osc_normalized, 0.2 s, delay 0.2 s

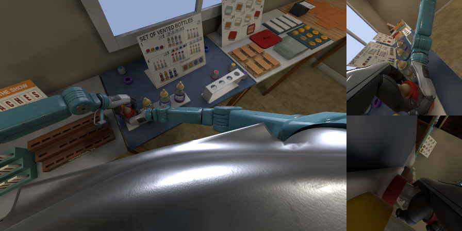R 437 155 61, 79 55 -27, -57 82 0, 14, tips 14 29 122, 21 63 123, 4 53 123. L 405 130 129, 0 0 -100, -53 85 0, 46, tips 16 -13 124, 21 -74 126, 3 -73 125. Base. Camera 95 -15 646, 41 -10 -91, -25 -97 0

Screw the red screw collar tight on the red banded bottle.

[0.000, 0.000, 0.000, 0.000, 0.000, 0.000, 1.00, 0.000, 0.000, 0.000, 0.000, 0.000, 0.000, 0.000, 0.000, 0.000, -0.001, 0.001, -0.006, -0.003, -0.002, -0.483, 0.36, -0.007, 0.002, 0.005, 0.000, 0.000, 0.000, 0.000, 0.000, 0.000, 0.000, 0.000, 0.000]
